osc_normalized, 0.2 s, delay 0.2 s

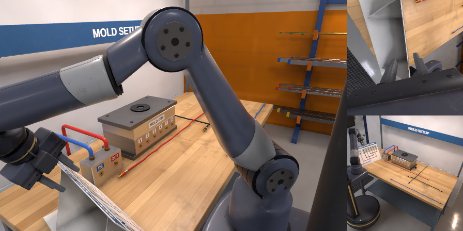R 445 255 256, -3 -52 -85, -3 -85 52, 40. Base. Camera 1 497 588, 48 -78 -39, -86 -52 -3

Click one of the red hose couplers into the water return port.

[0.005, 0.004, 0.012, 0.000, 0.000, 0.000, 0.27, 0.000, 0.000, 0.000]
